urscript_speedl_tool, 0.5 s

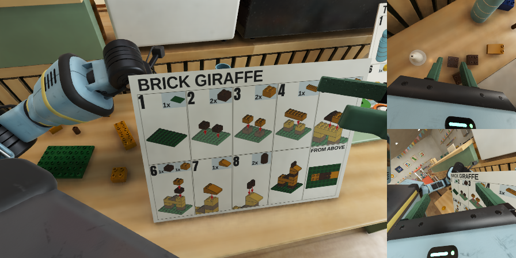R 168 141 166, -93 7 37, 37 34 87, 110. L -67 371 406, 30 86 42, 82 0 -57, 42. Base. Camera 436, 0 76 65, 100 0 0

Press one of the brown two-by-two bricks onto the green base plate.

speedl(in_tool([0.000, 0.000, 0.000, 0.00, 0.00, 0.00]), a=5) # right
rq_move(0) # right
speedl(in_tool([-0.019, 0.013, 0.060, 0.07, -0.03, -0.12]), a=5) # left
rq_move(158) # left
set_base([0.000, 0.000, 0.000])
